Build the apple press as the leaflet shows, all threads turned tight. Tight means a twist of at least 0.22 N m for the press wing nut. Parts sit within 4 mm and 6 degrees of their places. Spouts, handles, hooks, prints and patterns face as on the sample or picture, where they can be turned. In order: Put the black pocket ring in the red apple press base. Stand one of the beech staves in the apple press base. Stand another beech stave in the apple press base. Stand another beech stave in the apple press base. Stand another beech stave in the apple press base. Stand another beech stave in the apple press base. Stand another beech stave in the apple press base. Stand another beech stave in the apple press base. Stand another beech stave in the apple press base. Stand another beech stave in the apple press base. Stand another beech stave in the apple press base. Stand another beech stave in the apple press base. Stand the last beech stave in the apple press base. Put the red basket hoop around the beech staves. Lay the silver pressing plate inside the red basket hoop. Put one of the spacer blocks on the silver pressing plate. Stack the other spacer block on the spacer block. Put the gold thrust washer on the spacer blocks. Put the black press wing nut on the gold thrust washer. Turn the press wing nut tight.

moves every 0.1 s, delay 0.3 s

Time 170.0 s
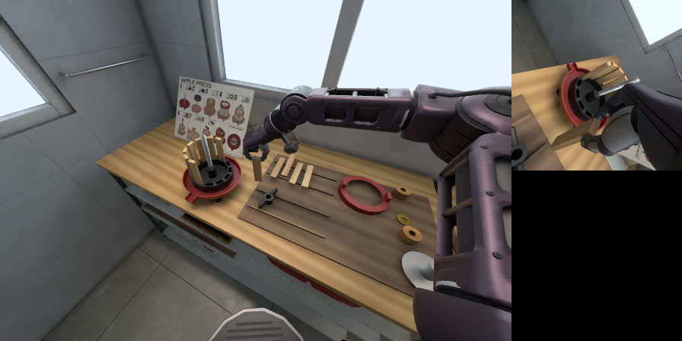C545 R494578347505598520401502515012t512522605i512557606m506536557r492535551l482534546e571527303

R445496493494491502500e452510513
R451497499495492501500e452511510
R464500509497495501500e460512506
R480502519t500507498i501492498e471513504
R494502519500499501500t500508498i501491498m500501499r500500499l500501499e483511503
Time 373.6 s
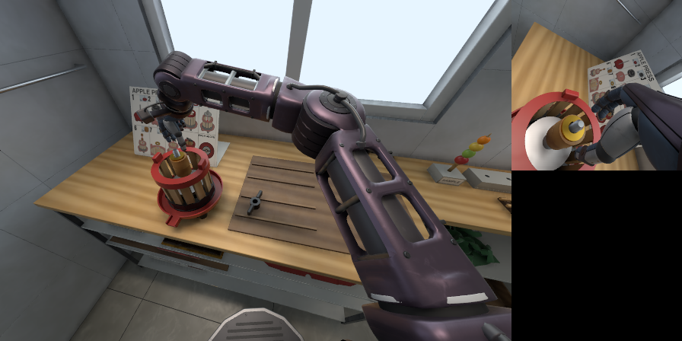C545 R444564348500600500425500566051t513508605i520571605m505571605r491534555l482532550e524530311

R546527496500494500500
R542532492500493499500
R538536490500493499500e540519493
R534540488500494500500
R532542486499494500500
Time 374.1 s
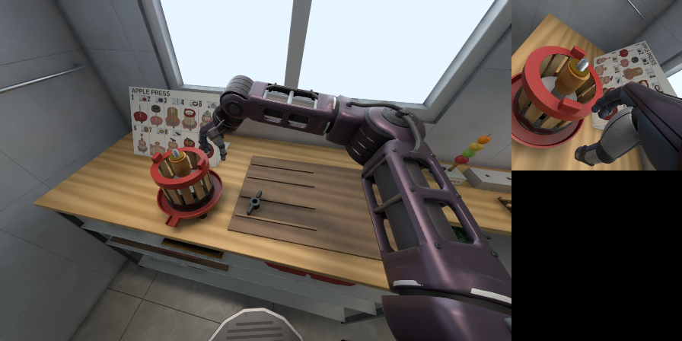C545 R469575348499600501418499558051t513508605i520571605m505571605r491534555l482532550e549537313

R530543486499494500500
R529543486500494499500
R527541486500495499500
R526538486500495499500
R519527490500496500500
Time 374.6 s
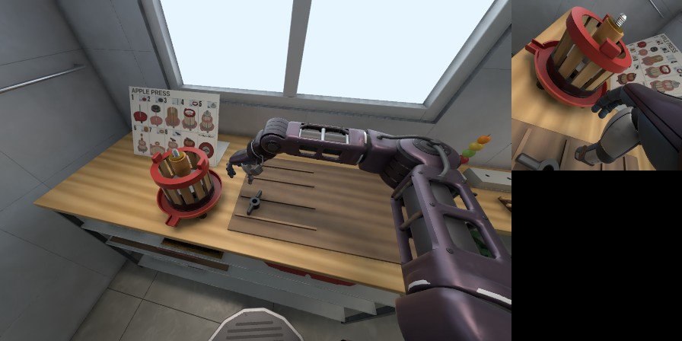C545 R486596342499600500413499548051t513508605i520571605m505571605r491534555l482532550e568549308

R509513495
hold
hold
hold
hold
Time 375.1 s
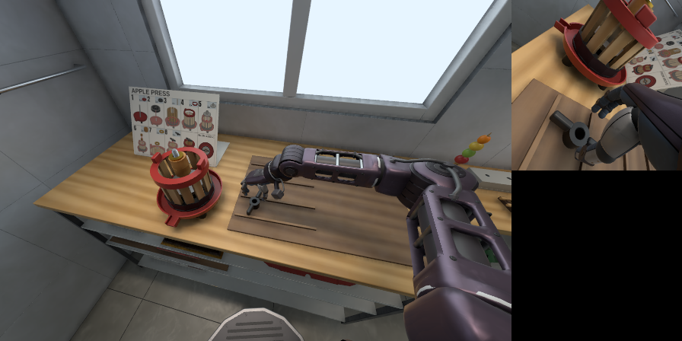C545 R496610337500600501410499543051t513508605i520571605m505571605r491534555l482532550e578558302

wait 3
R498508500
R497517500499500500500e496504502
R497521500e495507502
R498518500
R499516499
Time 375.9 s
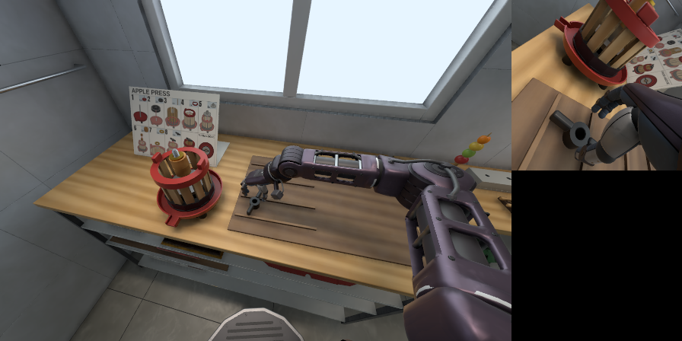C545 R496612338500600500410500543051t513508605i520571605m505571605r491534555l482532550e578558302

R499513499
R499508499
hold
hold
hold
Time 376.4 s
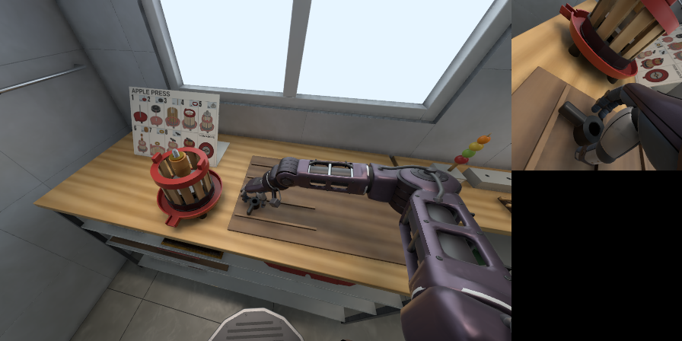C545 R495620338500600499410500543051t513508605i520571605m505571605r491534555l482532550e576562303

Rt500510500i500488500m500488500
hold
Rt500510500i500489500m500489500
Rt500504500
Rt500504499i500498499m500498499
Rt500512497i499495498m500495498r500500498l501500498
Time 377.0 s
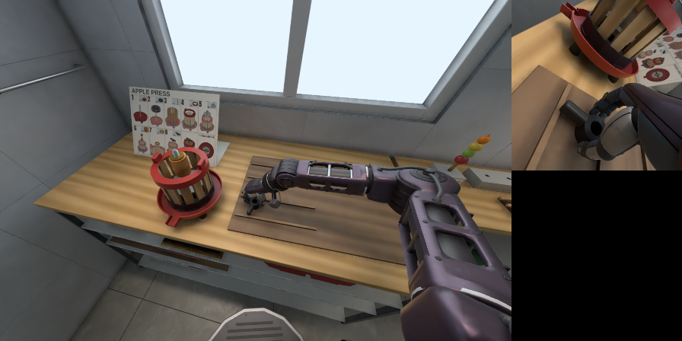C545 R495621338500600500410500543034t513515605i520561606m505561605r491534555l482532550e576563303

Rt501517496i499493498m500493497
Rt501513497i499495499m500494498r500500498
Rt501514497i499493499m500492498r500500498l501500498
Rr500500498
Rr500500498l501500498
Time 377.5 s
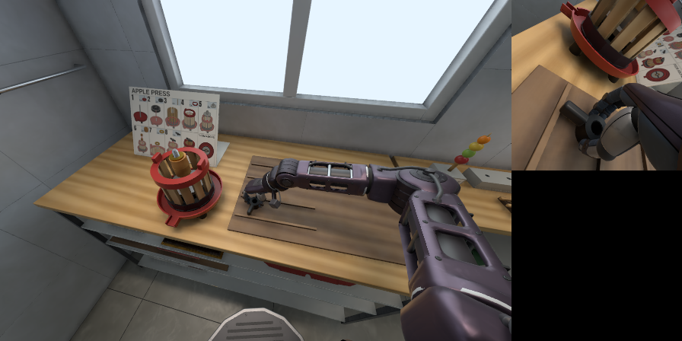C545 R495621338500600500410500543030t513517604i520559605m505560605r491534553l482532548e576563303

hold
Rr500500498l500500498
R499497499
R499489500
R499478500r500500498l500501498
R500472500
R500472499501501500500t501515497r500501498
R499482499t501517496i499492498m500491497l500501499
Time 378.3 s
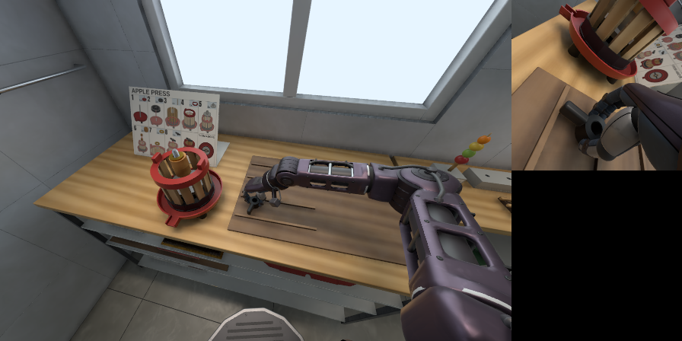C545 R495618338500600500410500543030t513517604i520558605m505560605r492534550l482533545e576562303

Rt501519496i499491498m499490497
R499498499t501520495m499489496r500501499
Ri499491498l500501499
hold
B499503498
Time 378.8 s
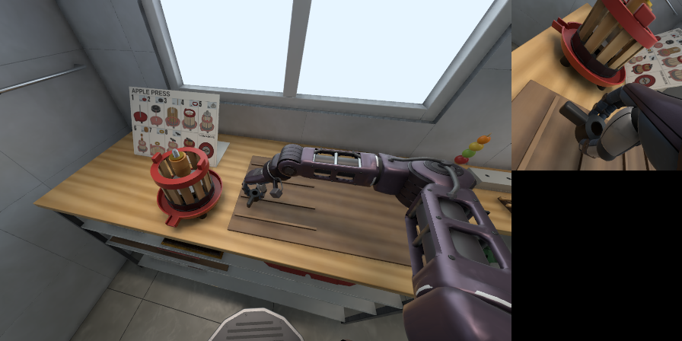C545 R495610338500600500410500544029t513517605i520558605m505560605r492535548l482534543e577557303

B496512491
B491525482
B487539473
B484549466
B482557460
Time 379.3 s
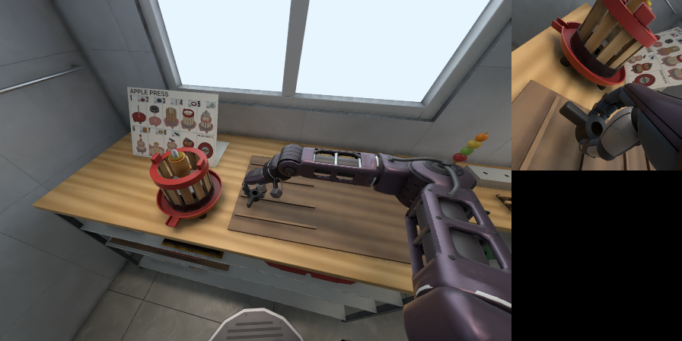C545 R495610338499600500410499544029t513517605i520558605m505559605r492535547l482535542e577557303

B481560457
B481560457
B482557460
B483551464
B486542470
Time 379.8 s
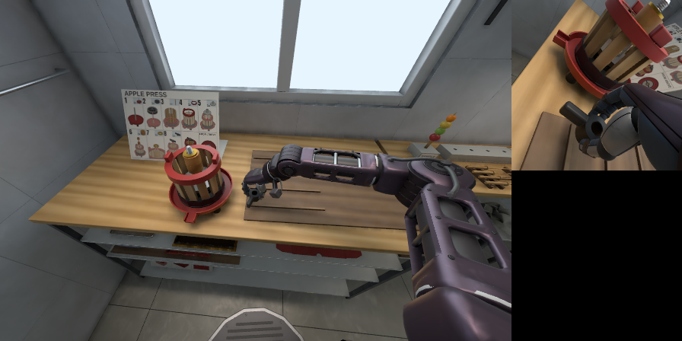C545 R495609338500600500410500544029t513517605i520558605m505559605r492535547l482535542e579557305

B490530478
B495517488
hold
hold
hold
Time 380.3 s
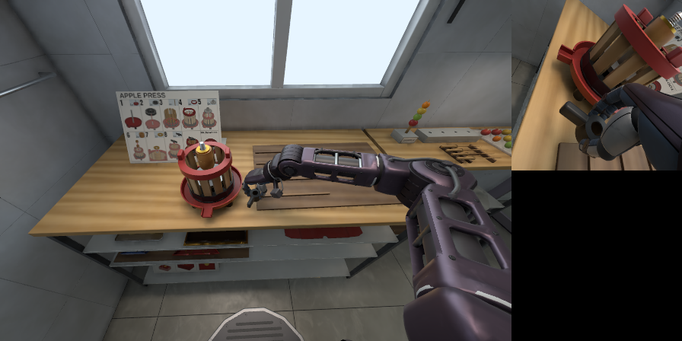C544 R496609338500600500410500544029t513517605i520558605m505559605r492535547l482535542e579557304

hold
hold
R491482497500504500500
R485465496500508500500
R479452495500511500500
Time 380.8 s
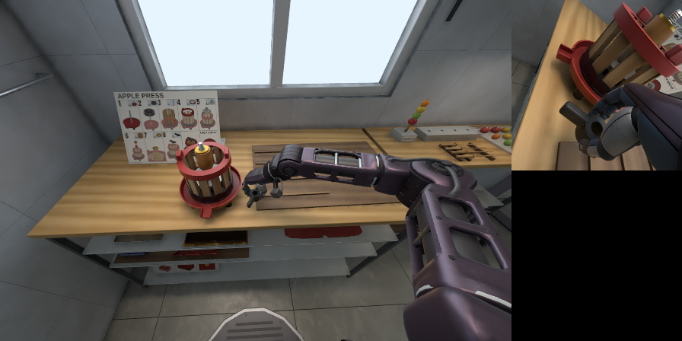C545 R495610338500600500410500544029t513517605i520558605m505559605r492535547l482535542e577557302

R477448495500513500500
R475446496500514500500
R474447498500514500500e473465510
R472450505500514500500e469465509
R469453512500514500500e464467508
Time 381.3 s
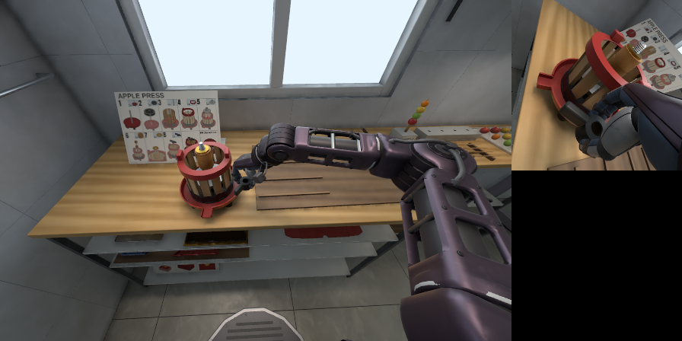C545 R487590336499600500419499558029t513517605i520558605m505559605r492535547l482535542e573549306

R466461521500514500500e456472508
R464468529500514500500e453470504
R463475536501514500500e450475502
R464481535501512500500
R466491523501508500500
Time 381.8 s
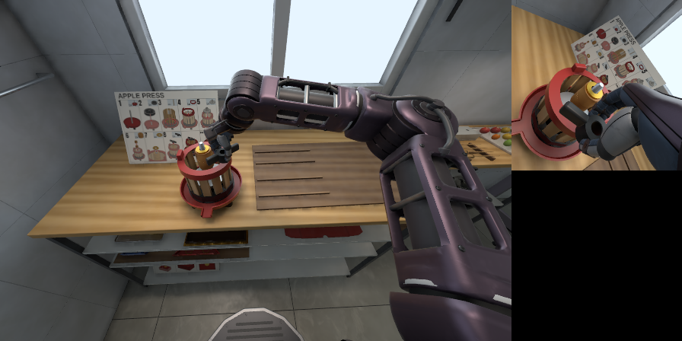C545 R472567343499600499435500576029t513517605i520558605m505559605r492535547l482535542e556533310

R469500509501504500500
R480502501
R492501499
Rt502519495i498490497m501489496r499501500
hold
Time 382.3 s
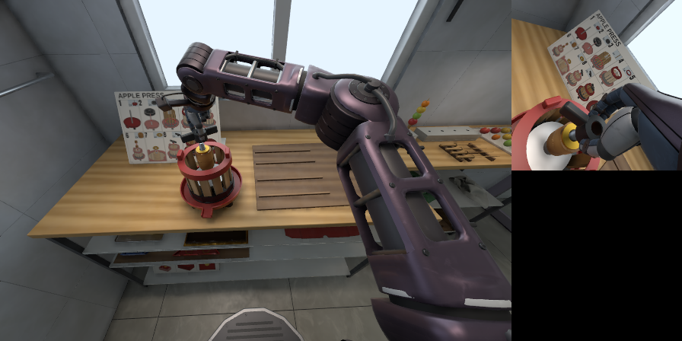C545 R455562354500600500448500585029t513517605i520558605m505559605r492535547l482535542e532526311

hold
hold
hold
R501500499500501501500
R502502500
R502504500500501501500
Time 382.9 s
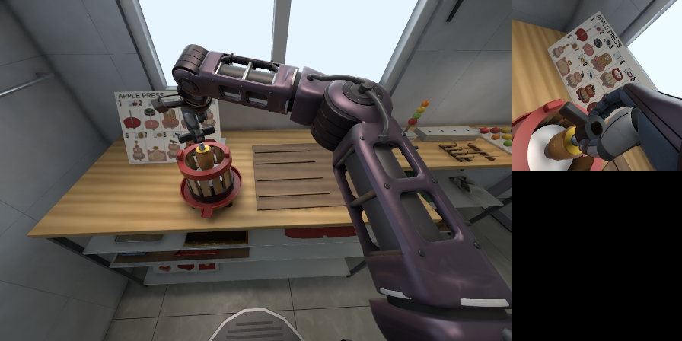C545 R455562355500600500448500585029t513517605i520557605m506559605r491536547l482535542e530527311

R501504500
R500504499
R500505499
R500505499
R500505499
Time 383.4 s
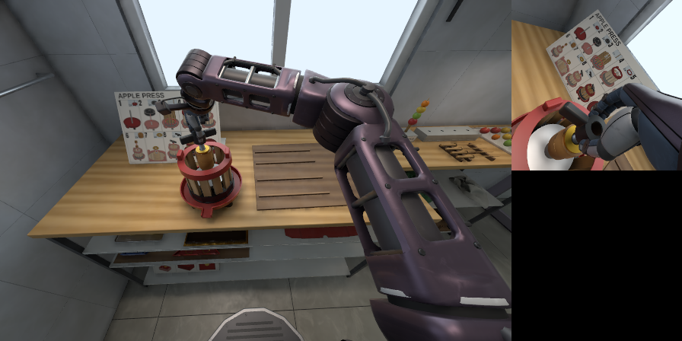C545 R455564355498600500449499586029t513517605i520557605m506559605r491536547l482535542e532528311

R499504498
R499504498
hold
hold
R499499499t503520495i499491498
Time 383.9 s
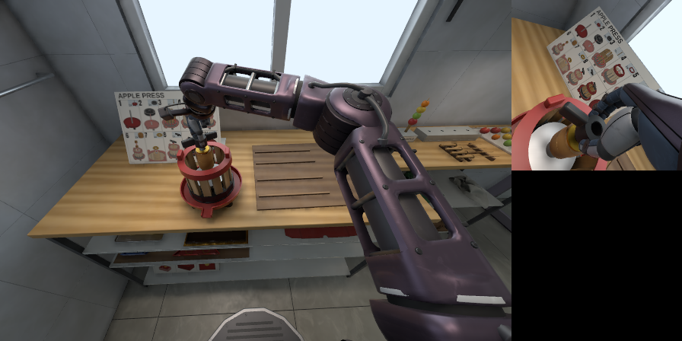C545 R455567355498600500449499586029t513517605i520557605m506559605r491536547l482535542e532529312

hold
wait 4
R499499499500506500500
R499499499500512500500
R499499499500515500500e491489496
R499499499500516500500e490485494
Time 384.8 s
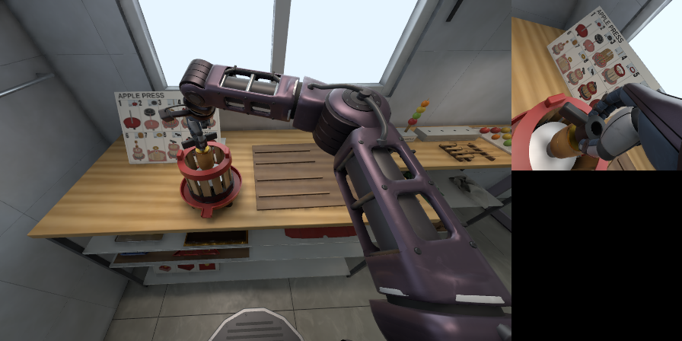C545 R455567355498600500449499586029t513517605i520557605m506559605r491536547l482535542e532530312

R500499499500516500500e488483493
R499499499500516500500
R499499499500516499500
R499499499500514499500
R500499499501509500500
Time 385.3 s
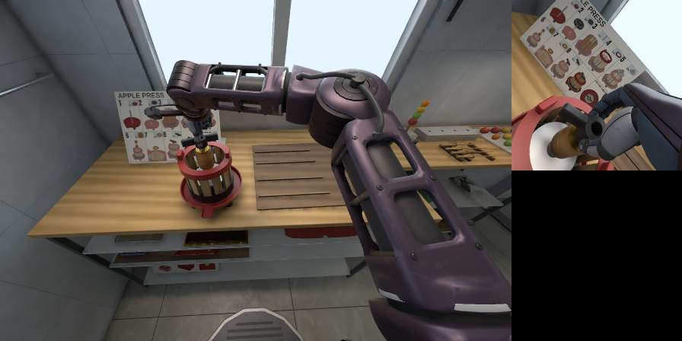C545 R455567355498600500473499596029t513517605i520557605m506559605r491536547l482535542e528524310

hold
Rt504520495m499489496
hold
hold
hold
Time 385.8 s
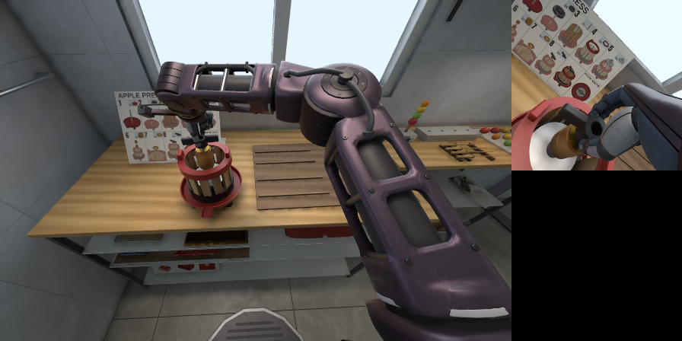C545 R456567355498600501490499599029t513517605i520557605m506559605r491536547l482535542e524522308

hold
hold
R499499498
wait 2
R500500498t501510498i499496499m500495498
Rt500499500i500499500m500499500
Rt500498500i500502500m500502500
Rt500496500i500504500m500504500
Rt500492500i500511500m500509500r500500501l500500501
Rt499493500i500511500m500509500r500500503l500498504
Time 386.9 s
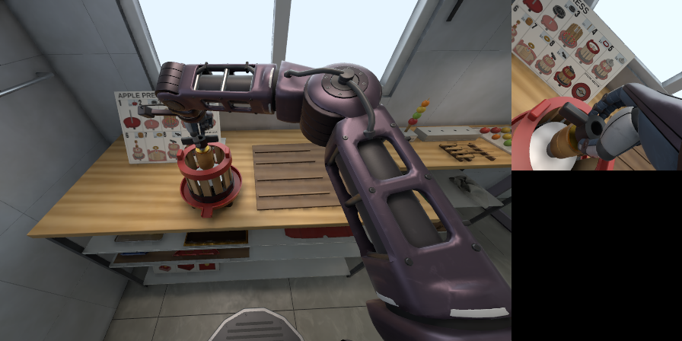C545 R456567355498600501490499599031t514516605i520558606m506560605r491536547l482535542e524522308

R499500499t499496500i500507500m500505500r500499504l500499503
Rt499500500r500498506l501498505
Ri500499500
Rl501499503
R500499499r500500502
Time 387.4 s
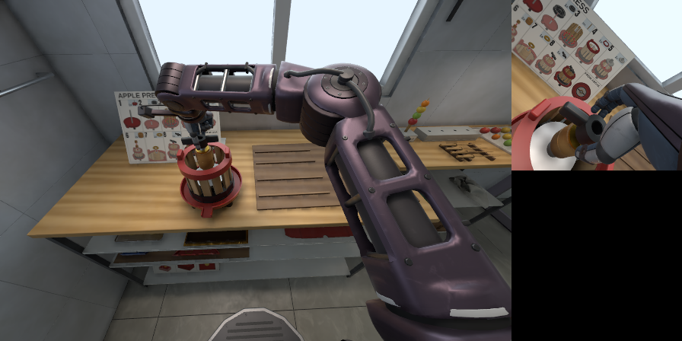C545 R455567355498600501490499599048t513509605i520569606m506569605r491535550l481534545e524523309

Rl500500501
Rl500500501
hold
hold
R500499499
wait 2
R499499499
R499497499
R499488498
R500478499500499500500e499488495
R504477503502494500500e507485495
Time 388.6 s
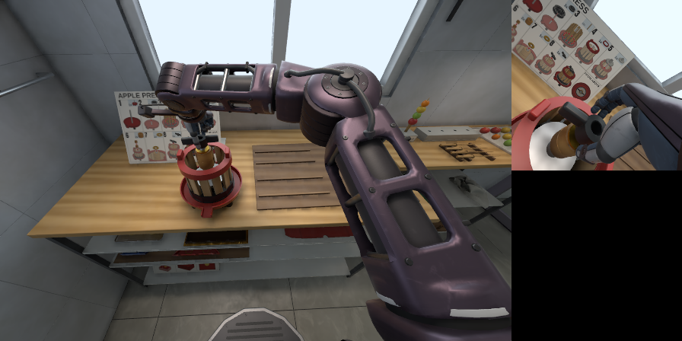C545 R456567355498600501490499599046t513510605i520568606m506569605r491534555l482532550e524522309

R509482507505489501500
R512490510507485501500
R513495512507483501500
R513497512507483501500
R512496510506484501500
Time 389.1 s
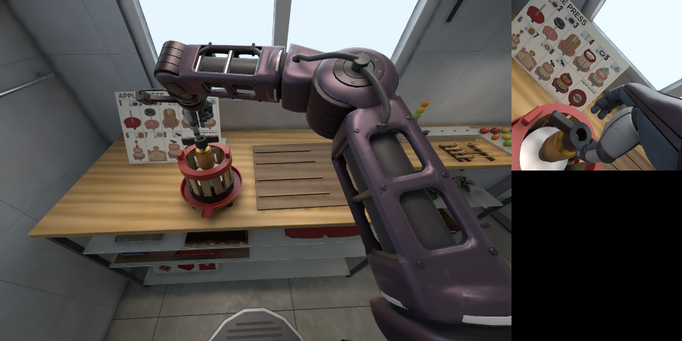C545 R457559357498600504482496598046t513510605i520568606m506569605r491534555l482532550e527518307

R507497506504490501500
hold
hold
hold
hold
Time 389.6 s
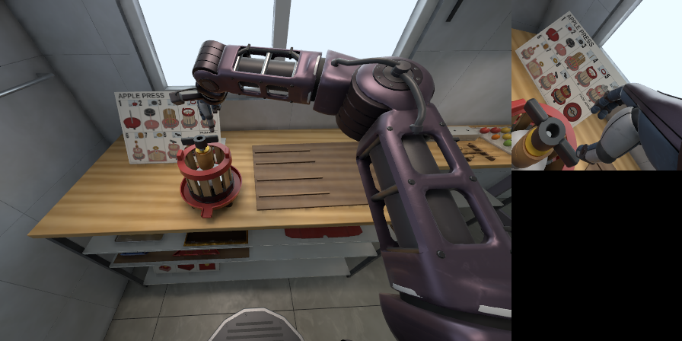C545 R463557363494599513457485589046t513510605i520568606m506569605r491534555l482532550e538521309

Rt504502500i500503500
Rt525515499i501516498m500509501r500499506l500500501
Rt543535488i501532491m499529500r499505527l500500511
Rt542552473i501541483m499546490r496539545l494518534
Rt518560462i501534482m498548481r494577529l485554532
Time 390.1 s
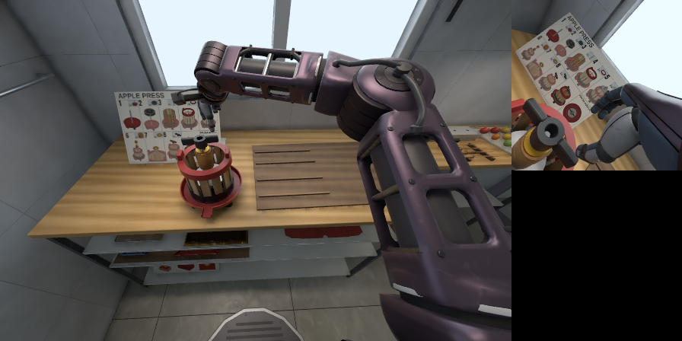C545 R463557363493599513457485589046t515511605i520570606m506569605r491534555l482532550e538521309

Rt493550465m499533481r492579504l484566514
Rt488529479i500508493m499514490r499554483l488552493
Rt495508494i499499500m500501499l496521489
Rt497495505i495482514m499479514r501499500
Rt494482511i492454522m499439514r502460516l502483509
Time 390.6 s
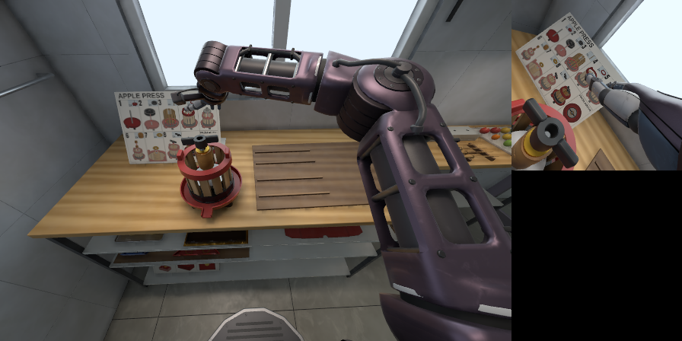C545 R463557363493599513457485589028t556581566i522616586m504626589r484608594l467587585e538521309

Rt483471511i493435516m501417486r505424500l509452506
Rt474463502i497443506m502432463r506424469l515438482
Rt474467495i500467498m503467460r505453459l512453468
Rt483480494l508480470
Rt492490497i501494498r501498490l503497486
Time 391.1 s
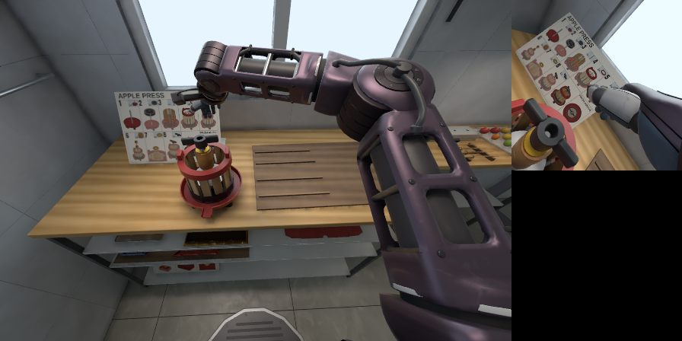C545 R463557363493599513457485589000t541565574i513565608m503553595r488562598l471566587e538521309

Ri500497499m500500498r500500495l501499495
R500505499t499499499m500500499r500500496l501500496
R500513499t499499499r500501497
R500519498l500501498
R500520497t499500499i500501500e503506502
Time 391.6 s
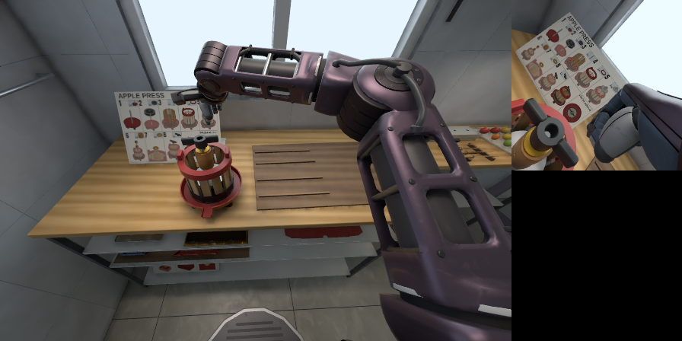C545 R463557363493599513457485589000t520538570i514540605m505537563r492533558l481532553e538521309

R503515494t499500498
R507508489
R509503485t499501499i500501501
R508501483
R505500482i500501500
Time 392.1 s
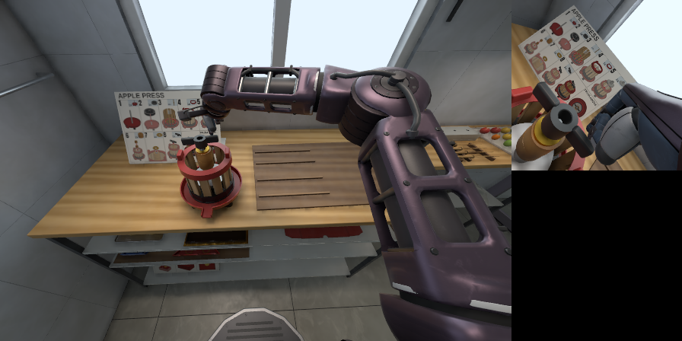C545 R464566361493599513457485589000t519536568i515539604m505536563r492534556l481533550e540524310

R501500480
R499499483i499500500
Ri500498500
R499499497
R499500499
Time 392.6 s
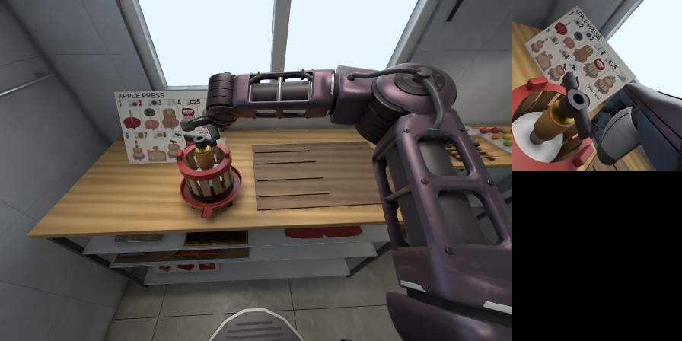C545 R467567353493599514457485589000t518537567i514542605m505536563r492534556l481533550e546522309

Ri500498499
hold
R498499497
R493500487i500499500
R485500478e490492498
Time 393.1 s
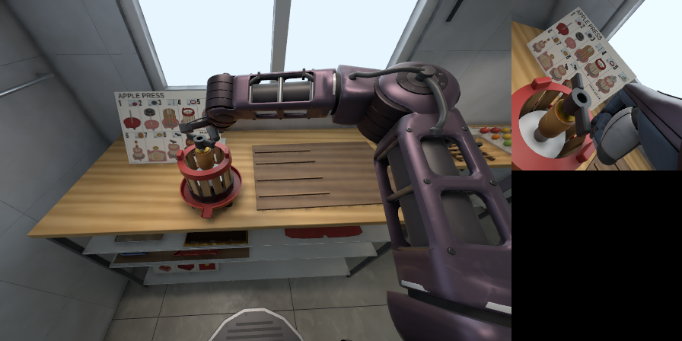C545 R467566352493599513457485589000t518537567i515539604m505536563r492534556l481533550e546522309

R471500477i500501500e476492499
R459500485i500501500e463496500
R454500506
R460501527i499502501
R481501543i499503501
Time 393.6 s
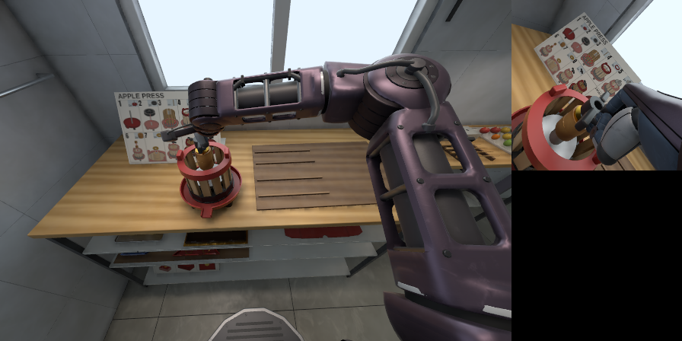C545 R459567345493599514457485589000t518537568i515539604m505536563r492534556l481533550e541520309

R505501547
R531500538i500501500e519508505
R546500520e539500503
R548500492e550493499
R539499469i499503501e548490495
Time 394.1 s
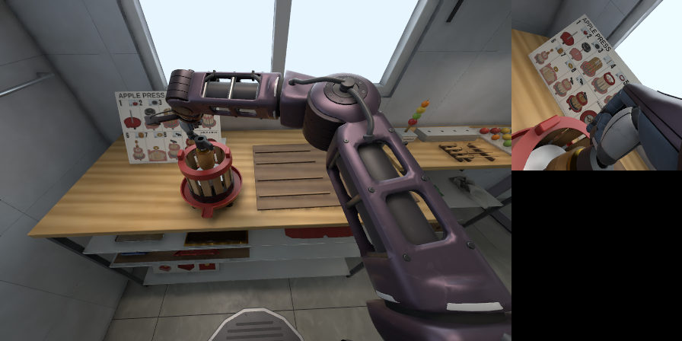C545 R450567361494599513457486589000t518537567i515538604m505536563r492534556l481533550e526526310

R517499454e529487493
R493500450i499503501
R467501462i500501500
R452501481i500499500
R451501508
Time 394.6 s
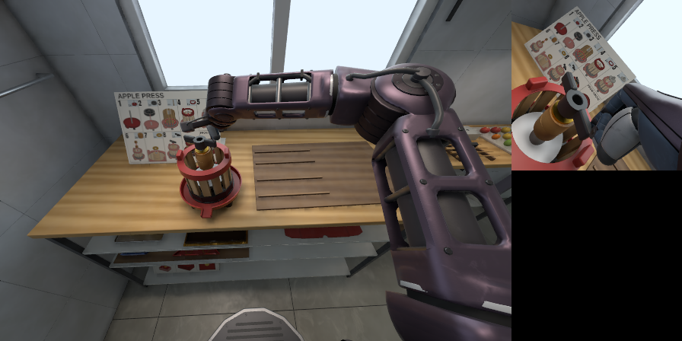C545 R466567352493599514457484589000t518537567i514542605m505536563r492534556l481533550e545522309

R461501530i500501500
R485501545i500499500e476513502
R509501547e496510503
R533500535
R547500516
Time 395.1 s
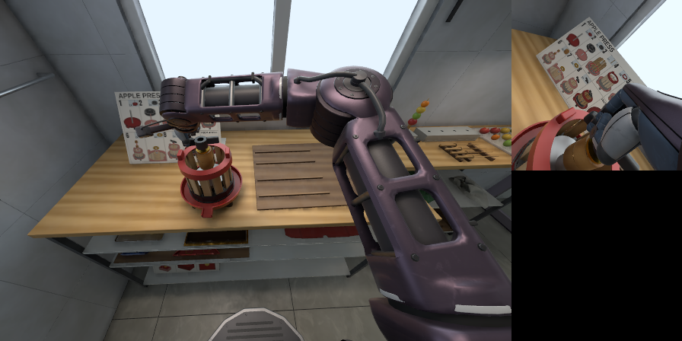C545 R447567352494599513457486589000t518537567i515540604m505536563r492534556l481533550e528523310

R547499489i499502501
R537499467
R513499452
R488500451i500499500e499487495
R464500465e471491499
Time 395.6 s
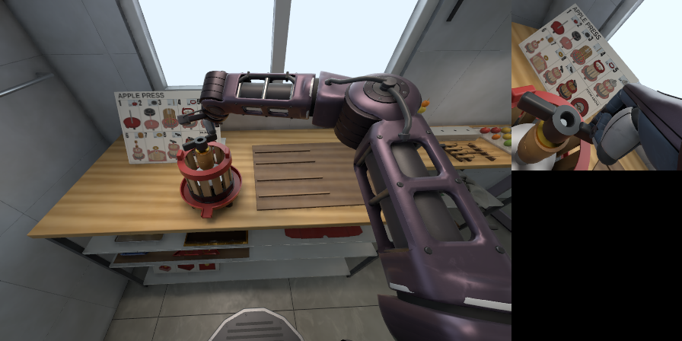C545 R464568360493599513457485589000t518537567i514541605m505536563r492534556l481533550e539526310

R451501485e455497501
R452501512i500499500e453506502
R464501533e460511501
R488501546
R513500547
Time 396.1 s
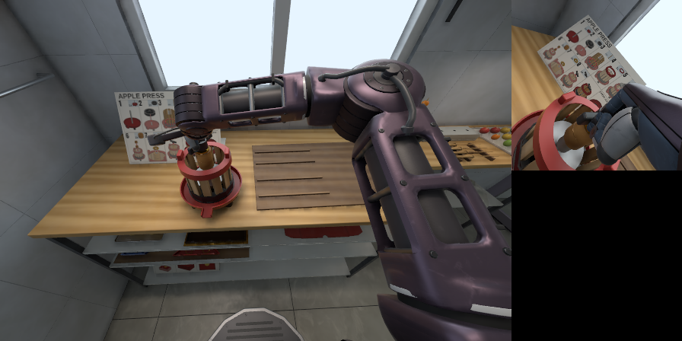C545 R453568345494599513457485589000t518537567i514540605m505536563r492534556l481533550e536522309

R537500533
R549500512
R546500484i499502501e551493498
R533500463e543487493
R508500452e521486493
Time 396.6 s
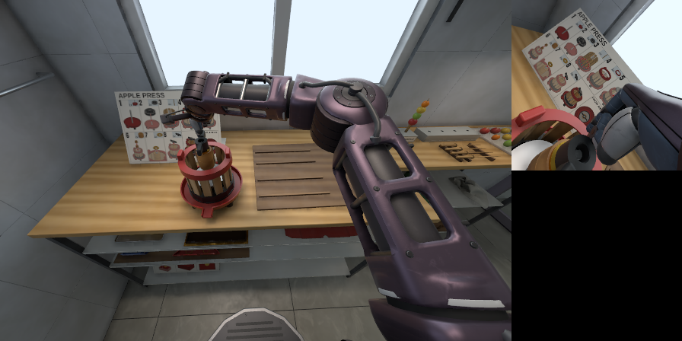C545 R456568364494599513457486589000t518537567i515539604m505536563r492534556l481533550e530527311

R484500453e495488496
R461500468i500499500
R450501488
R454501515i500498499
R467501536
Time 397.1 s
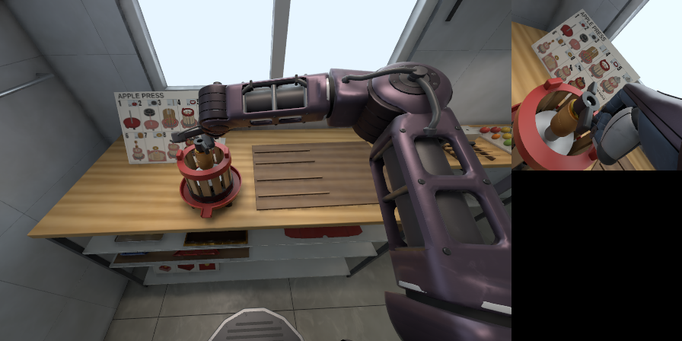C545 R462569346493599514457485589000t518537567i514542605m505536563r492534556l481533550e544522309

R492500546
R514500545i500501500e501511504
R531500532e520504504
R536500515e530501503
R530500501i499502501e530499501
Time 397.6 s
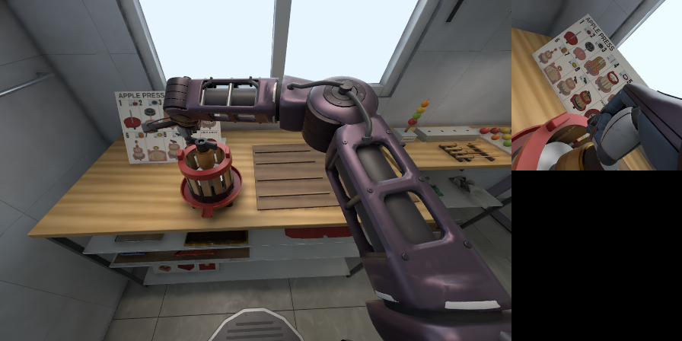C545 R448569358494599513457486589000t518537567i515537604m505536563r492534556l481533550e526527310

R520499495e522497499
R509499495i499503501
Ri499503501
Ri499503501
Ri500501500
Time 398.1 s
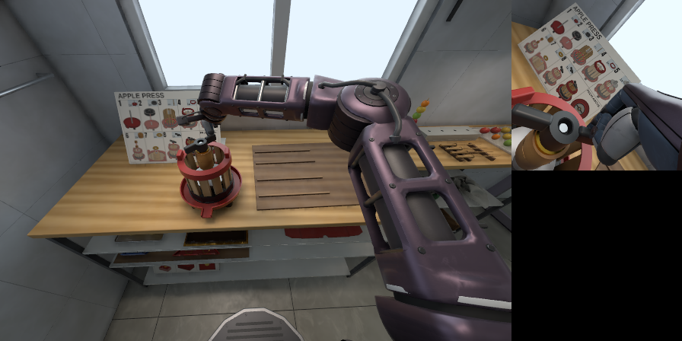C545 R462569364493599513457485589000t518537567i515539604m505536563r492534556l481533550e537527311

Ri500499500
R500499498
R502499497
R503499496
R503499496
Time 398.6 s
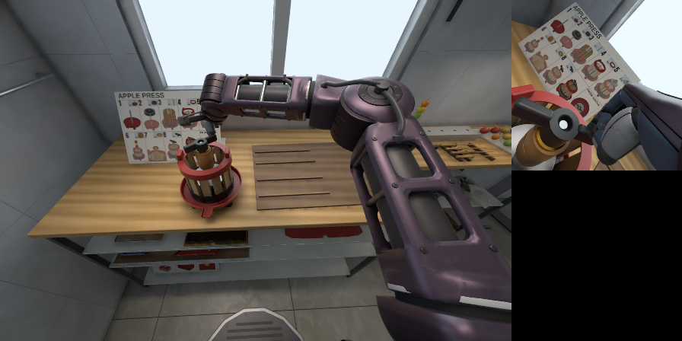C545 R462569364493599513457485589000t518537567i514541605m505536563r492534556l481533550e538527311

R503499496
R503500496i500498499
R503500496
R503499496
R503499495i500500501
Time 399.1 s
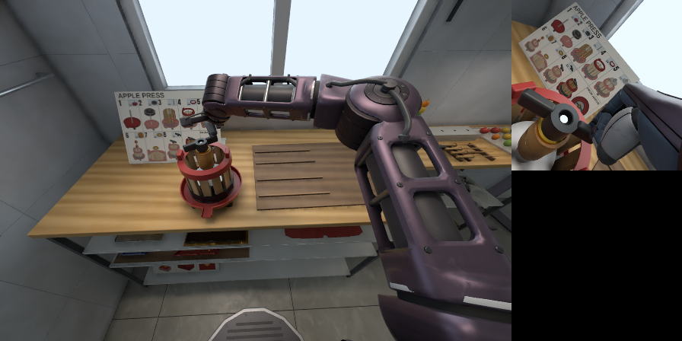C545 R463569362493599513457485589000t518537567i514542605m505536563r492534556l481533550e540527311

R502499495i500501500
R502499495i500499500
R502499495i501495498
R502500495
R502500495i501494498
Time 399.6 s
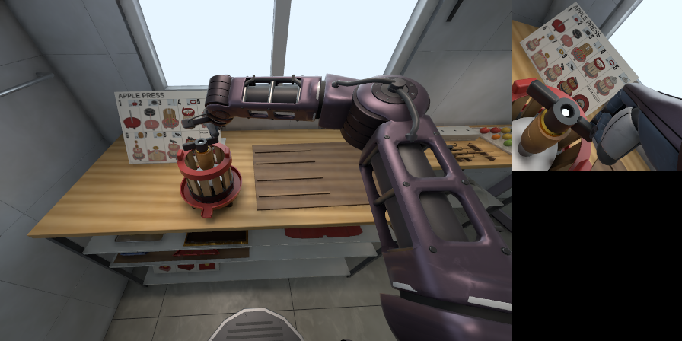C545 R465569361493599513457485589000t518537567i514543605m505536563r492534556l481533550e542526311

R502499494i501492497
R502499494i501491497
R502499494i501492497
R502499494i501494498
R502499493i501493498
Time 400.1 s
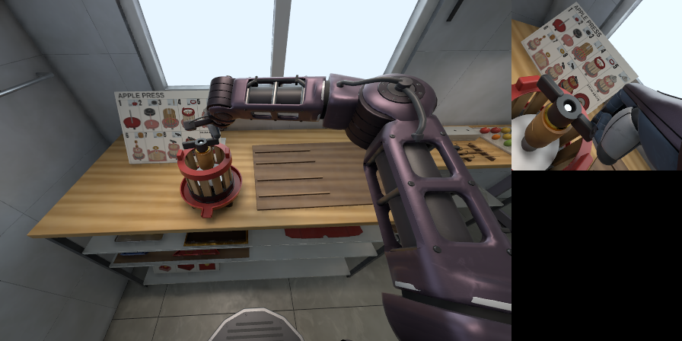C545 R466569359493599513457485589000t518537567i514543605m505536563r492534556l481533550e544526310

R501499493i501495498
R501499492i501493497
R501500492
R501500492i502490497
R500499493i502488496
